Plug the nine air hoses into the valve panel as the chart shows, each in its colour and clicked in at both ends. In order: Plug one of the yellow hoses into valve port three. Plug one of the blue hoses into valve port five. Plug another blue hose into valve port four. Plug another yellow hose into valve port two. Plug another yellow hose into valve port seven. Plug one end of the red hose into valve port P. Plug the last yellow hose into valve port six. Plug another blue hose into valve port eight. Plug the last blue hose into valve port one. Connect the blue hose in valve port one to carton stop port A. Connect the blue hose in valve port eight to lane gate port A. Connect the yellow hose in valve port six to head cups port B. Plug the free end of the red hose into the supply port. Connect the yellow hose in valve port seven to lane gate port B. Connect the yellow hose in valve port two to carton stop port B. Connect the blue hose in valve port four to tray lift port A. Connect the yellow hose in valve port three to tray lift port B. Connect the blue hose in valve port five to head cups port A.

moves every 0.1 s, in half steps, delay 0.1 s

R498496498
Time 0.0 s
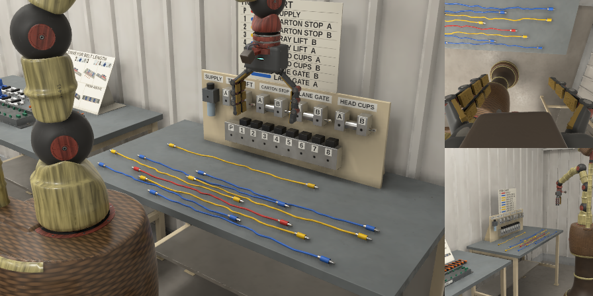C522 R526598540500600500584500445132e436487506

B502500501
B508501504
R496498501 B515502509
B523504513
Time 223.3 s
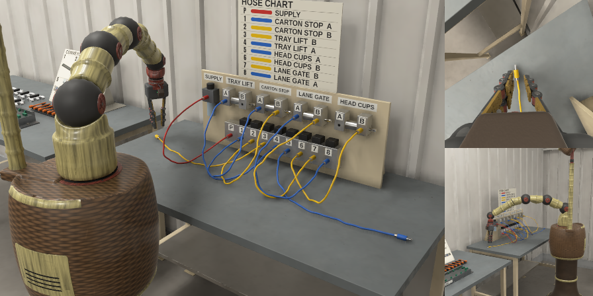C522 R427680767496600508592500538025e420567665

R497496496
hold
hold
hold
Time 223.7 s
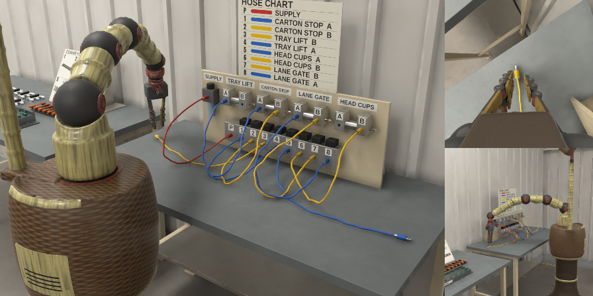C522 R426680767496600508592500538025e419567665

R501504492500498500500
R499516484500496500500
R499532478500492500500
R499542480500490500500
R501546484500490500500
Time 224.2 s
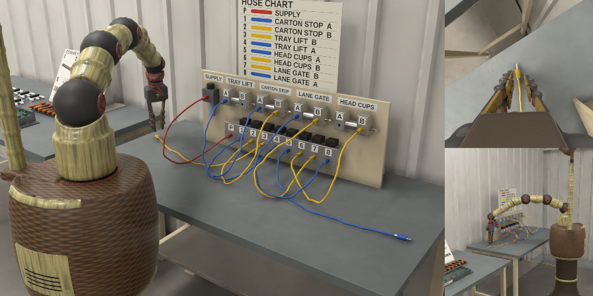C522 R426684765496600508591500541025e419567665

R500542490500492500500
R501530496
R499520496502498500500
hold
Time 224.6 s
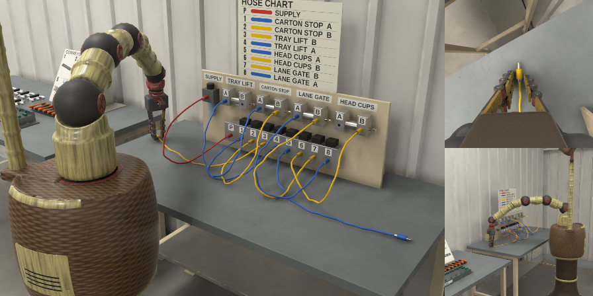C522 R426693763496600507589500546025e420572666

R501502496502500500474
hold
hold
hold
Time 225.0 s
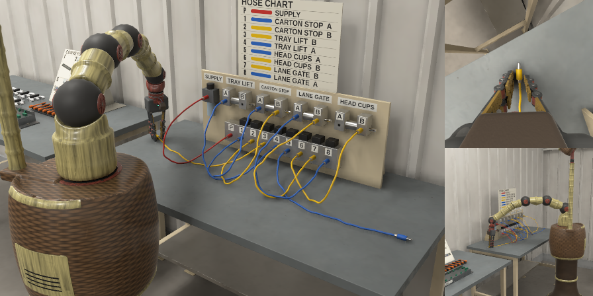C522 R426693763496600508589500546025e420573666

hold
hold
hold
hold
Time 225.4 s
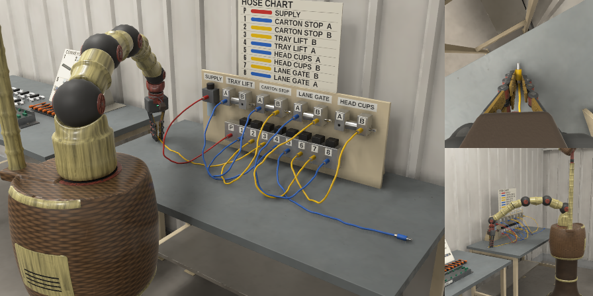C522 R426694763496600508589500546014e420573666

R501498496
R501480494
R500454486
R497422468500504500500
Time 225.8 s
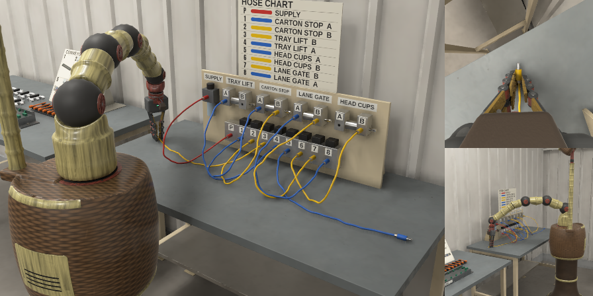C522 R426693763496600508589500546013e420572666

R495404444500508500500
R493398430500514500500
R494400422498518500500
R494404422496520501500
